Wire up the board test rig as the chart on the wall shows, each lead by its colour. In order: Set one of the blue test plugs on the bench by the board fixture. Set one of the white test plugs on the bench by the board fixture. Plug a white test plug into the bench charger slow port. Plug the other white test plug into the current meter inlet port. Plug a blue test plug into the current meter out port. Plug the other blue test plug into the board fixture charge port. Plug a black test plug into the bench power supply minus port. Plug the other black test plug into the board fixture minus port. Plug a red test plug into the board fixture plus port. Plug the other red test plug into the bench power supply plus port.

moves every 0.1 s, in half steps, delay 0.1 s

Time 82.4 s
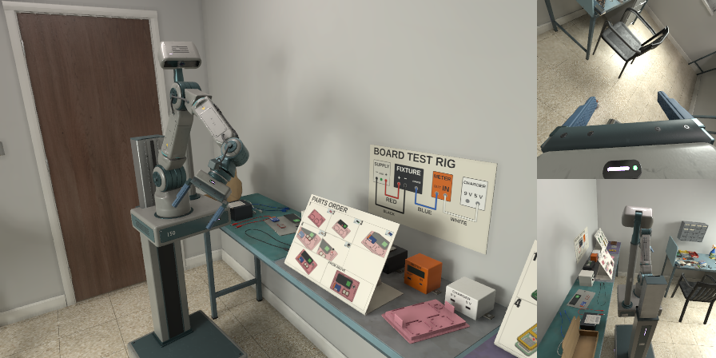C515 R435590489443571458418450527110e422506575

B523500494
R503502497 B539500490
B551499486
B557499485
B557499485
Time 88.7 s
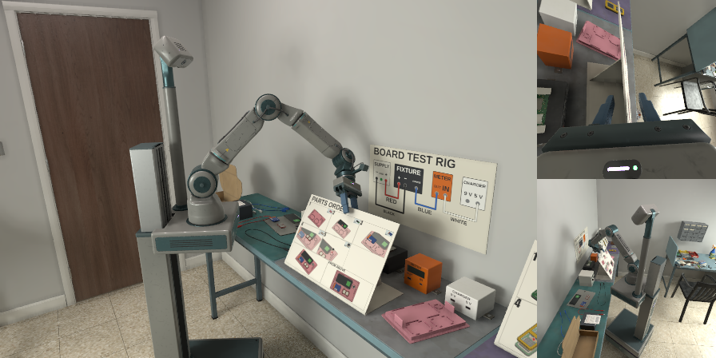C515 R565614544498571430428451452044e496520590

R500500500500500500460
R500500500500500500460
R500500500500500500460
R500498500500500500489
R500500500
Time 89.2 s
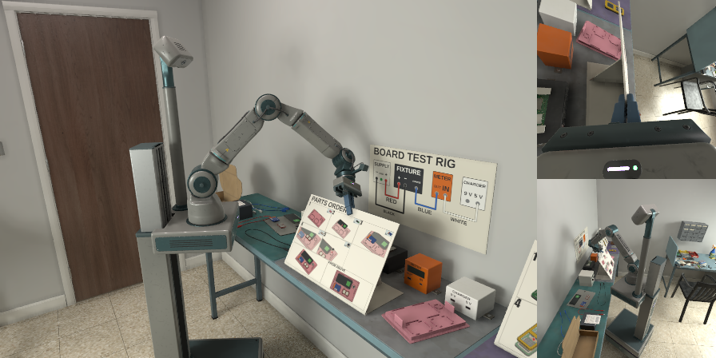C515 R565614544497571430428450452003e496520590

R499500502501500498500
hold
hold
hold
R500480500
R498460501
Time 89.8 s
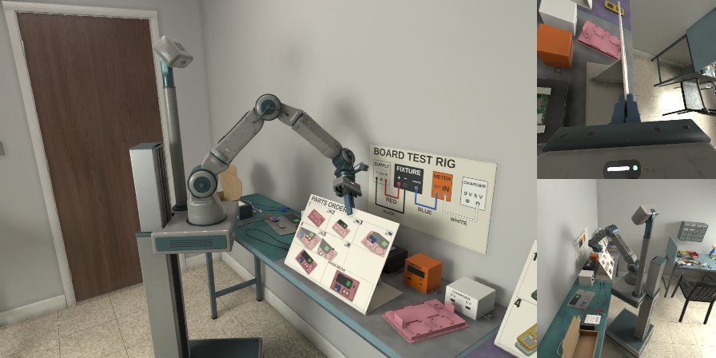C515 R565614544498571430428450452003e496520590

R483446508
R464450519
R439468539498502501500
R420486556498504501500
R413498571
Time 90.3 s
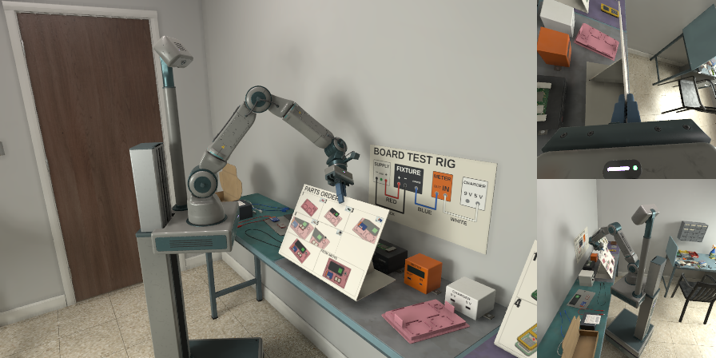C515 R556604549498571430427451453003e487513591

R418498579499502502500
R423498582
R426498585499504502500
R427500588
R431500591
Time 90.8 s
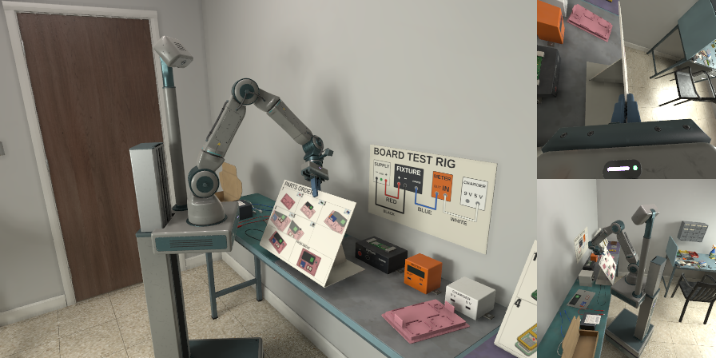C515 R536604570496571430426451454003e474505597

R433498591499502502500
R436498594
R438500595
R438500595
R440498595
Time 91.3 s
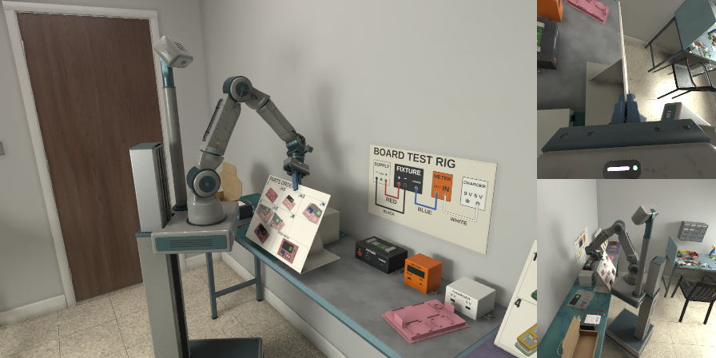C515 R520604594496571430425451455003e467502604

R441498598
R443500598
R444500594
R451500584
R460502568
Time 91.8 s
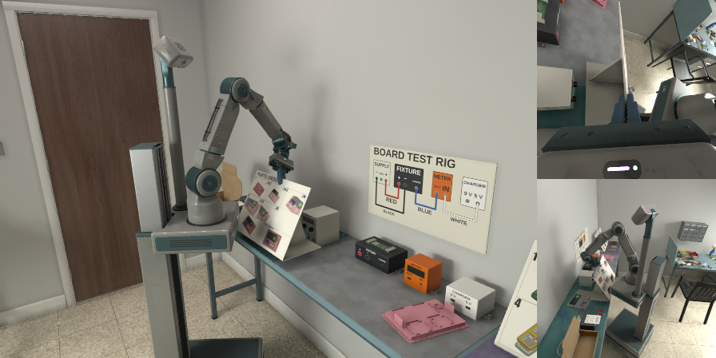C515 R505604619496571430425451455003e464503611

R478514540
R492524514
R499528502
R500528500
R498526499499500502500
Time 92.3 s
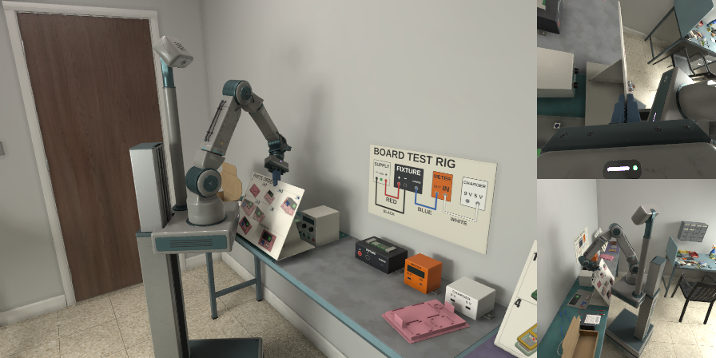C515 R502609626496571430425451455003e465506617

R501524498
R501514498
R500506500501500502500
hold
R501504498
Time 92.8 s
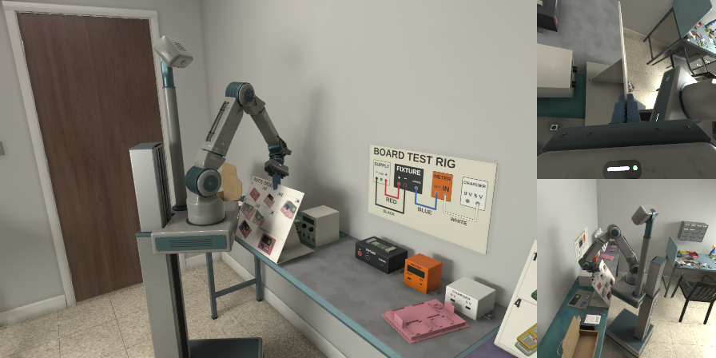C515 R501612626495570429425450456003e468508619

hold
hold
hold
R501506498504500501537
hold
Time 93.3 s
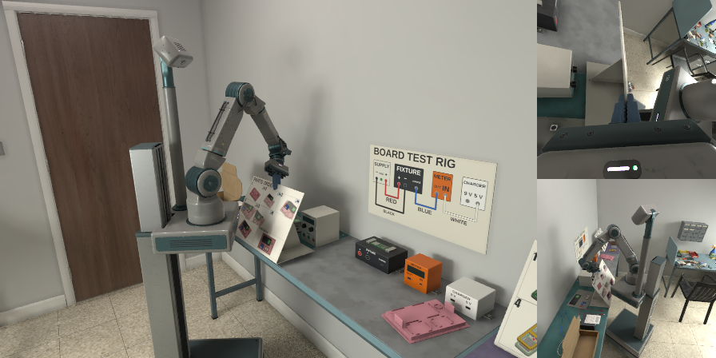C515 R501612626495570429425450456003e468508619

hold
hold
hold
R499500502
hold
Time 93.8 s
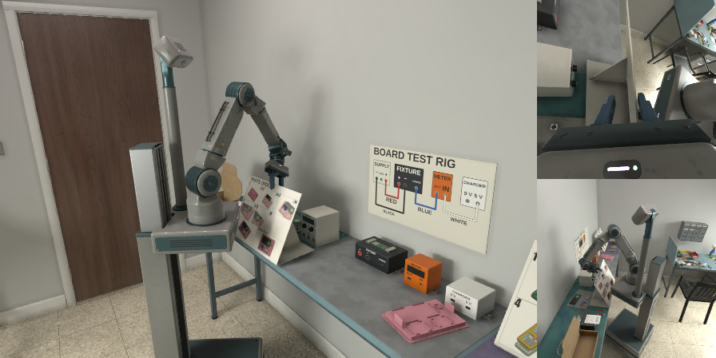C515 R501613626495571430425451455040e468508619

hold
hold
R509480505
R520462512
R525448522502498499500
R528448533504496495500
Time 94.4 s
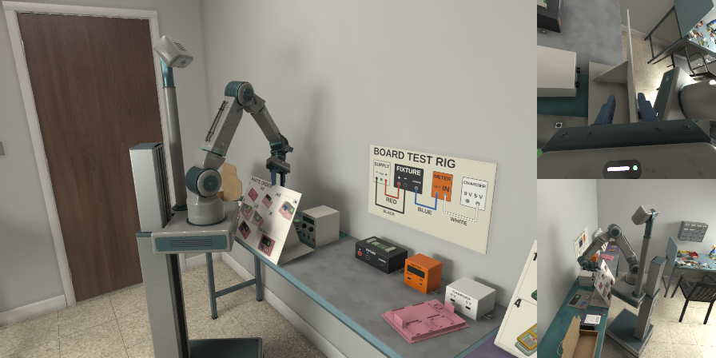C515 R504608627495571430425451455040e467507618

R524466557509492490500
R518490578513490483500
R510510596519486476500e483506531
R508520604522484473500
R505524607522482473500
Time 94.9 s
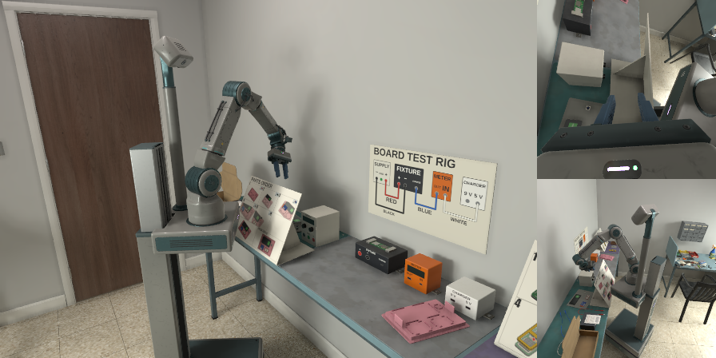C515 R509604646511578439424467444040e464507620

R507526608522482473500
R509526608522482473500
R507530606522480475500
R505542601516478482500
R504558595510474488500
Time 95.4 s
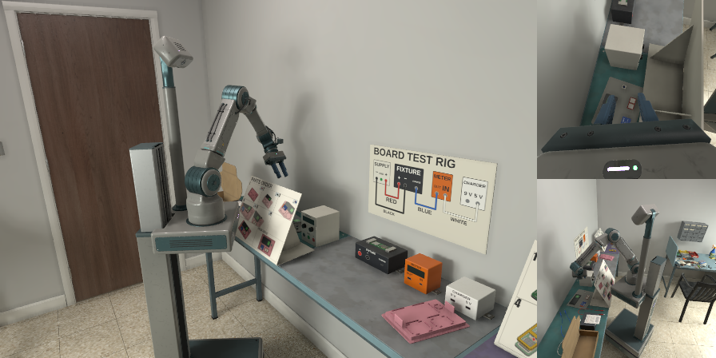C515 R511611673539582458431496428040e462511631

R504570590504472495500
R503574586501470498500
R503576586501470498500
R503578586501470498500
R505578587501470498500
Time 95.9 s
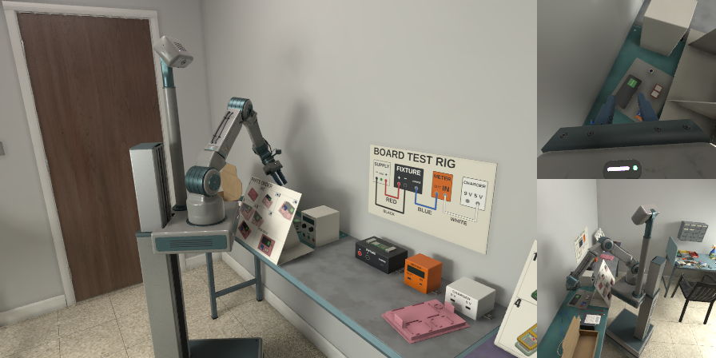C515 R512629697551581471450500413040e464524646

R503578584501470498500
R501576584501472498500
R503574578501472498500
R502570559501478498500
R502568538501486498500
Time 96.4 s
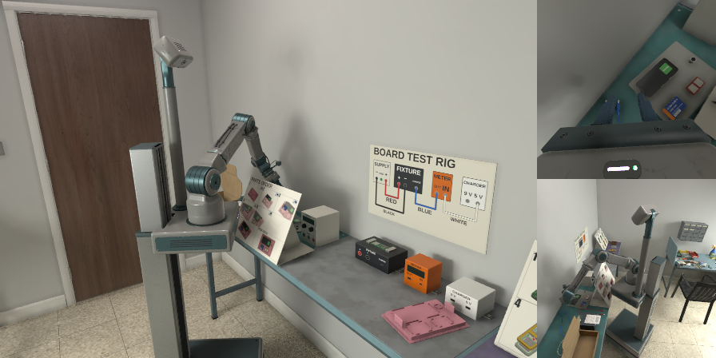C515 R513648718557580484473500404040e466543661

R503566518
R504566507500496500500
R502556501
R498540499
R498522499
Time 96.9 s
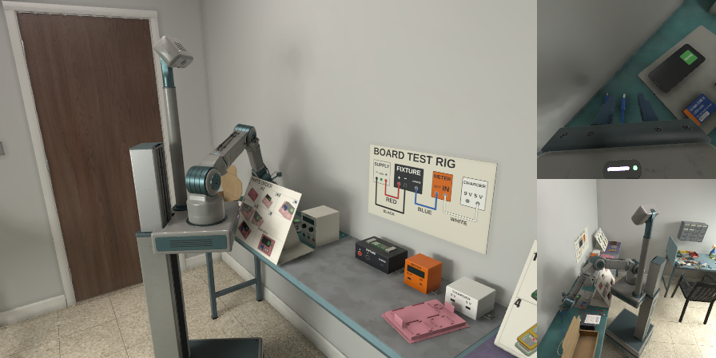C515 R513664722558580486478499403040e466556667

hold
hold
hold
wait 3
R499506502500506500477
R498514506500512500500
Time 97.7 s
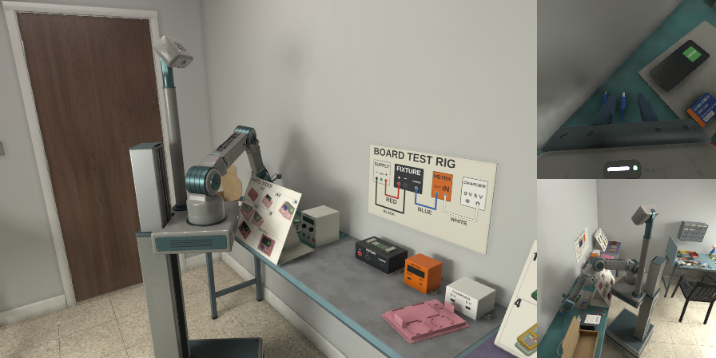C515 R513666722559580486478500402040e466558668

R498520508500518500500
R498522508500520500500
R498522506500516500500
R499520504500510500500
R499520502
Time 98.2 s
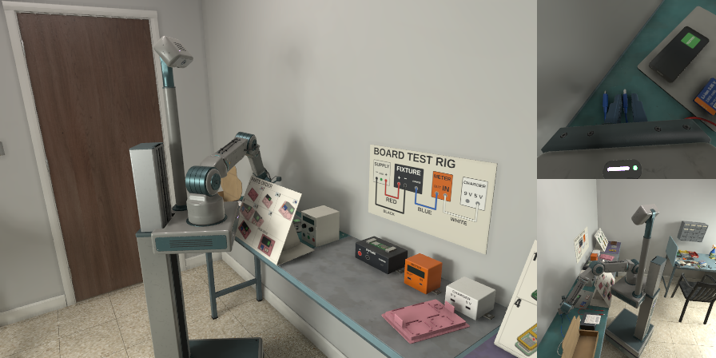C515 R513670723556580479466500406017e466567671

R500518500500502500500
R500514500
hold
R500504500500500500484
hold
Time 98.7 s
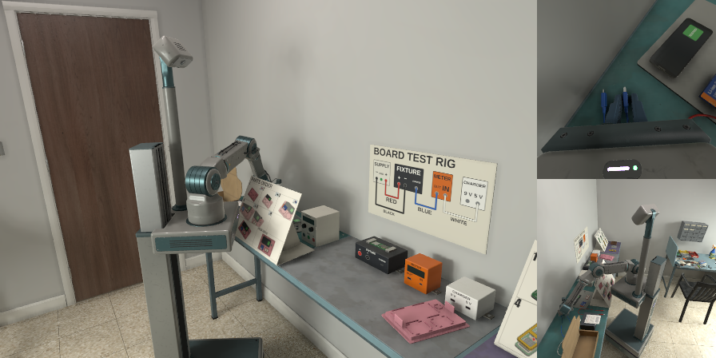C515 R513673724556580477462500407016e466570672

hold
hold
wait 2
R501484498
R501462498
R499432498
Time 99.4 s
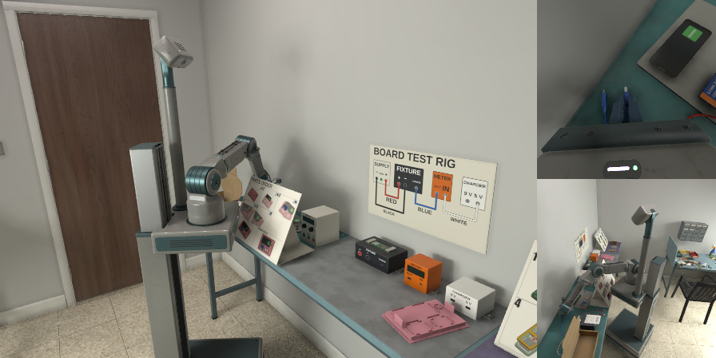C515 R513673724556580477462500407007e466570671

R495414495500498500500
R493400494501498498500
R490392491499498498500
R488388490499496498500
R490388491497496497500
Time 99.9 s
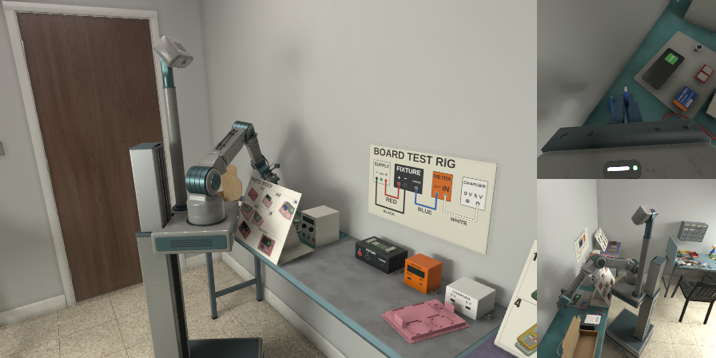C515 R511648723557579478464500407007e464552666

R493388490497496495500
R494390492
R496388493499498498500
R498388493499496498500
R498388493499496496500
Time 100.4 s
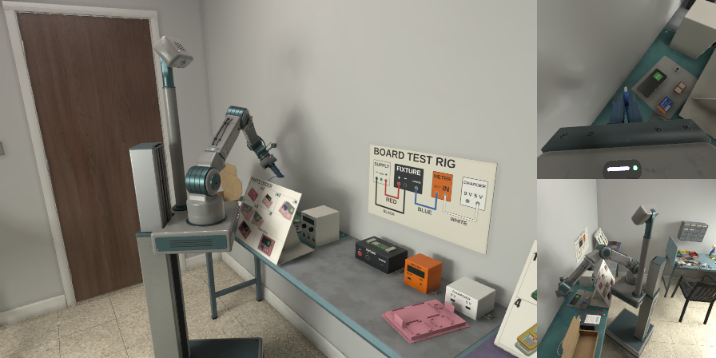C515 R510619721560577479467500406007e460534658

R500388492
R500388494499498498500
R500392494499496498500
R499402496499496498500
R499416496499498498500
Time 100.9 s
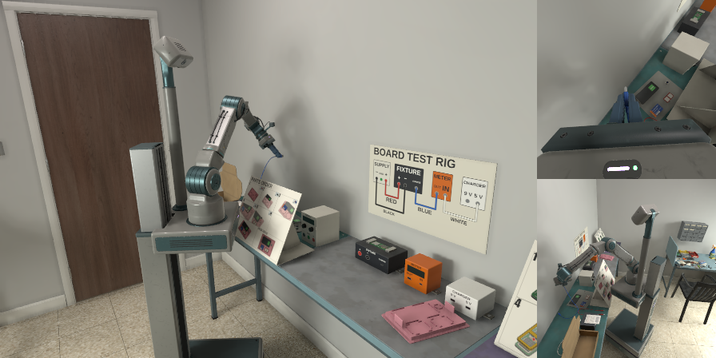C515 R509591719563575481470500405007e456522648

R499438498499498498500
R499456498
R501476498
hold
hold
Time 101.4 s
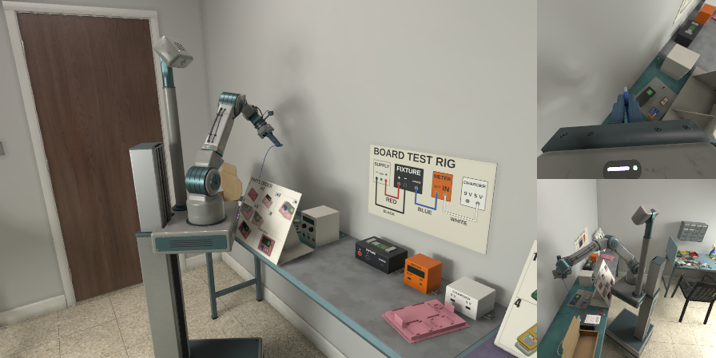C515 R509578718564575481471500404007e455518645

hold
hold
hold
R501490496501500498500
R504476495
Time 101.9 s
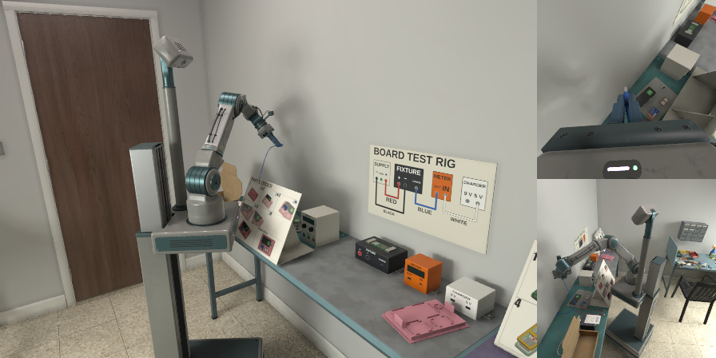C515 R509579718564575481471500404007e455518645

R504462493
R505456491500498500500
R505448491
R507442490
R510440486499500498500
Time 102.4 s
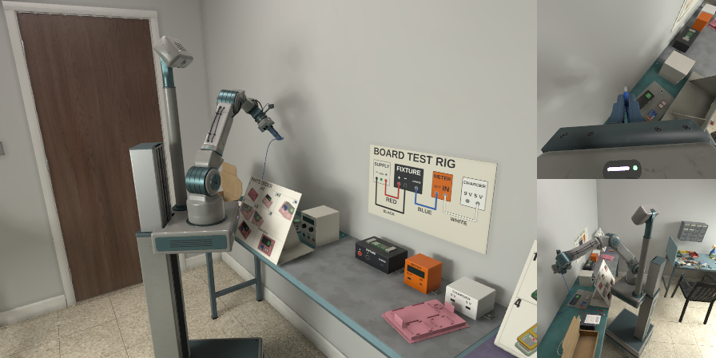C515 R510568716565574481472500404007e454516642

R512436480499498498500
R514426473499496496500
R518418466499496496500
R524412461499496496500
R525410457499498496500
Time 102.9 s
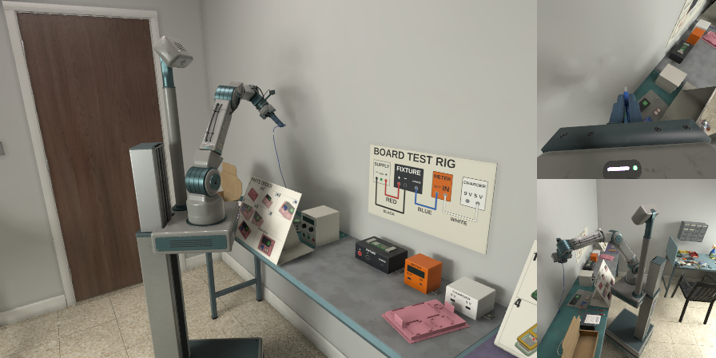C515 R514549710567572482474500403007e453511636

R526408451
R528408446
R531414440498502499500
R533422435498504499500
R537428427501506498500
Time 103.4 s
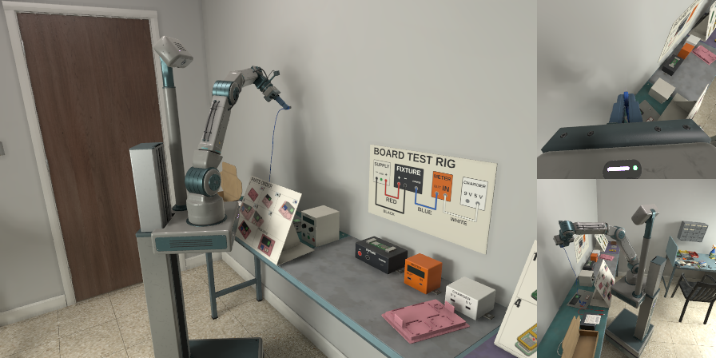C515 R521526696568571481474500403007e452506628

R539434422501506498500
R541440414500506500500
R543444413500506500500
R546450411500508500500
R546454409500510500500
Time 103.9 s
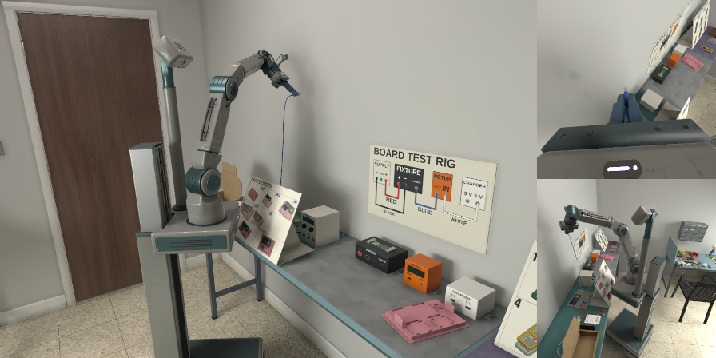C515 R531511675567571478469500405007e452501617

R545462407500510500500
R548470403500510500500
R549478400498510499500
R551482400500510500500
R551486400501512498500
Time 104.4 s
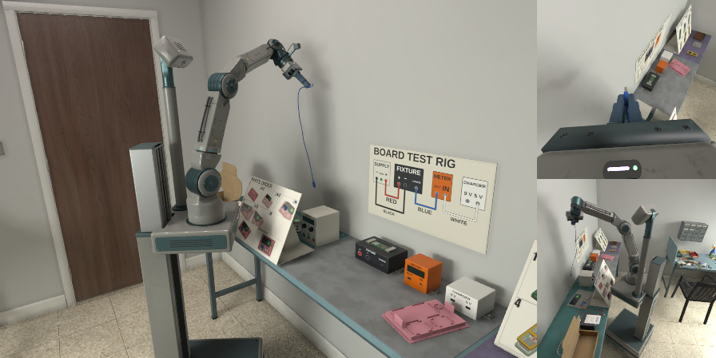C515 R543503650565571472461499408007e452498608

R550488398501512498500
R548496397498512499500
R545504398500512500500
R540516401500514500500
R536524402500514500500
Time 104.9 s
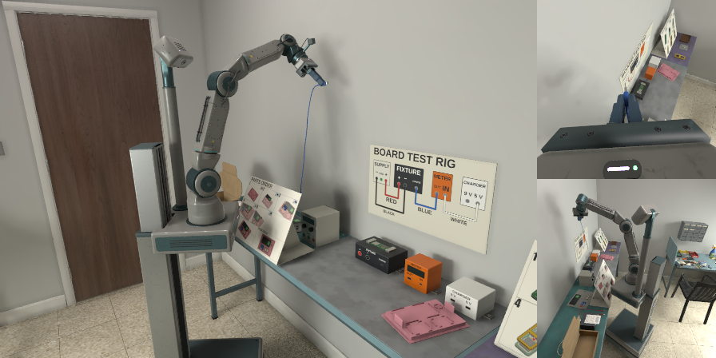C515 R554501626562571466452500412007e453497600

R531532405500512500500
R527538406501510498500
R522544407501510498500
R519548410500510500500
R518554414500510500500
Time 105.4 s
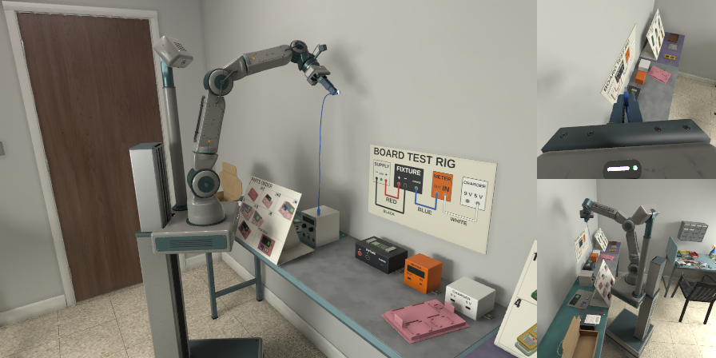C515 R562511599558571459442501418007e450495594

R515562419498508499500
R507572429500508500500
R502582442500506500500
R498590449500506500500
R493592452500506500500
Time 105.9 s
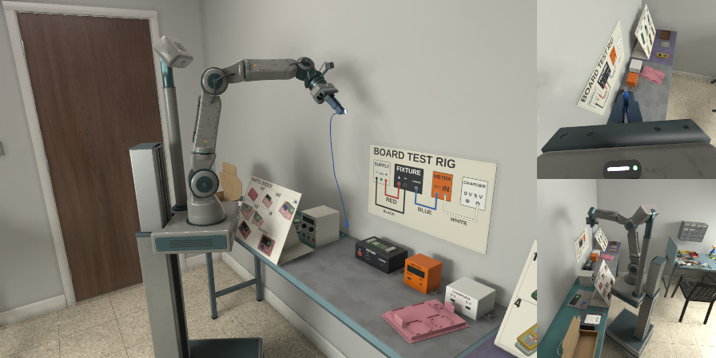C515 R564530581555570455437500423007e447494590

R485592450
R477592448501504502500
R473592449501502502500
R471594454501500502500
R471596463501498502500
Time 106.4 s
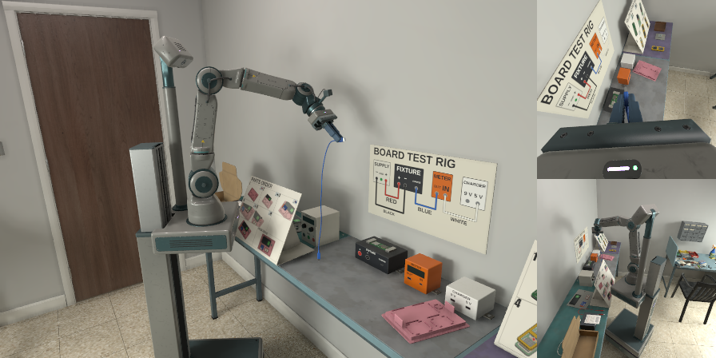C515 R559554568553571454435500424007e443494587

R469598469503498503500
R465600469503496503500
R459600468501496502500
R458598463501496502500
R461596462501496502500
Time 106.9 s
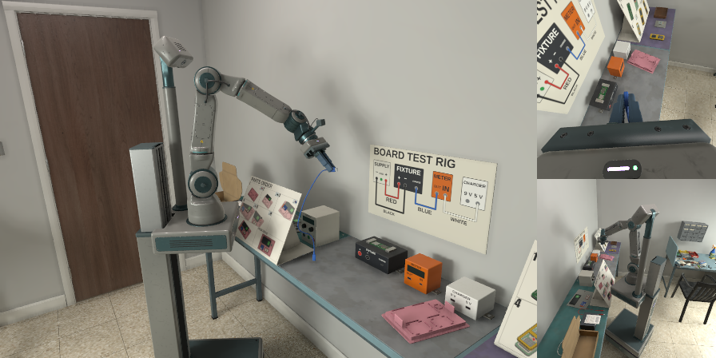C515 R550580559553573457437500423007e443494586

R466596459501496502500
R468596458501496502500
R474588461501494502500
R480578467501494502500
R483572470501492502500e550514483
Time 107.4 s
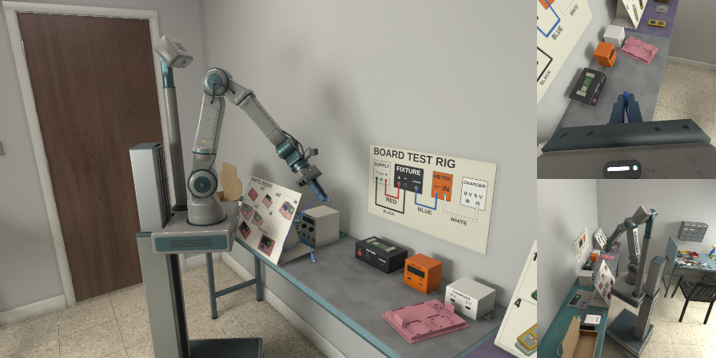C515 R542604550553575460440500420007e451495585

R487574473501490504500e551516460
R490576476503488503500
R497582481503484503500
R508588488503480503500e567538417
R518594495503478505500e568552399
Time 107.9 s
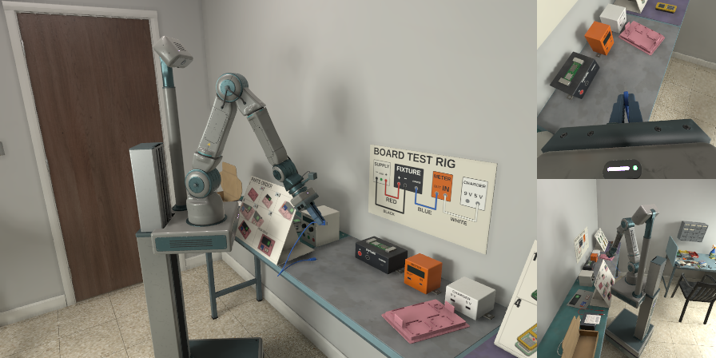C515 R539624544554578467449499414007e465500575

R527594499503478505500e563564387
R532590505503476503500e555572387
R532584505503474503500e546578390
R529578506501472502500e533578399
R529568508499470502500e522576408
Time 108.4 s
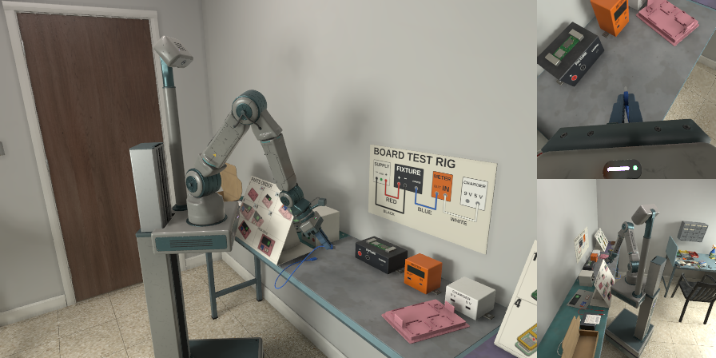C515 R546647544556581481469500405007e480517548

R527558514499472502500e515570423
R529548516501474502500e512562441
R528544520501478502500e516554459
R528538520500484500500e519550470
R527534522500492500500e519548476
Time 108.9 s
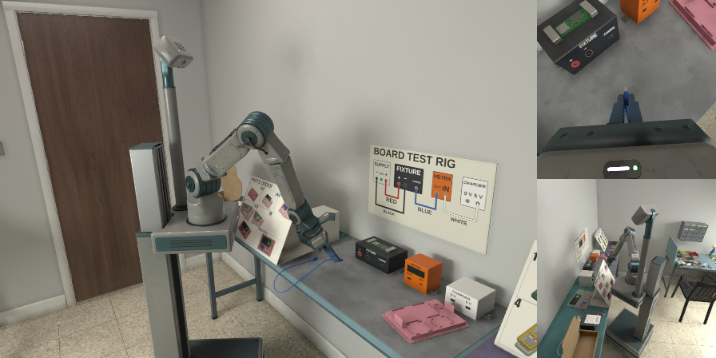C515 R554661548557582494491500400007e485534530

R524532519e518544480
R517522513e512532487
Re506514493
hold
hold
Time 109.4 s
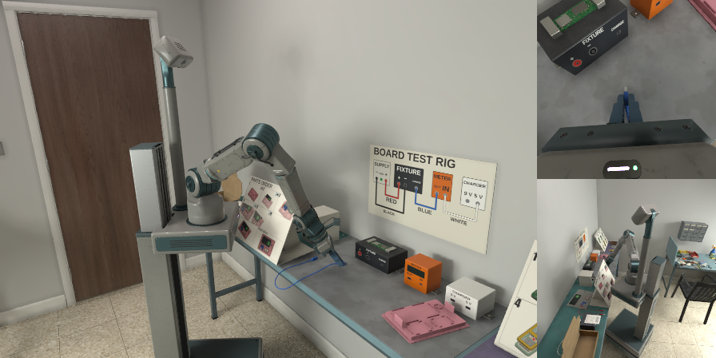C515 R558667551557582496493500400007e489543526

R502502501500498500500
R514504502e503510497
R528508504499496502500e509518496
R542512506501494502500e515524500
R548516507501492502500e522528504
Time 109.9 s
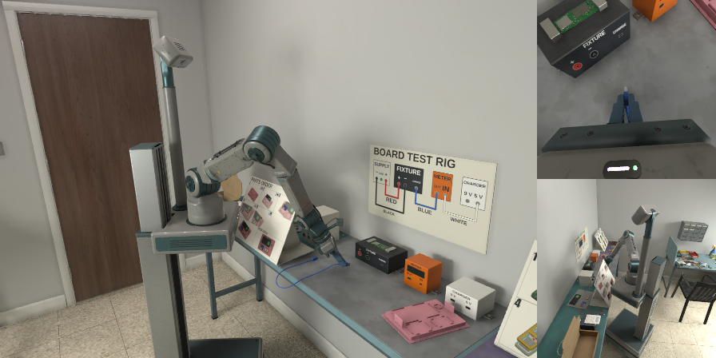C515 R562668552557582497495499400007e490545526

R544516506e523524508
R536516506
R530514504500498500500
R524510503500498500515
R515506500500500500500
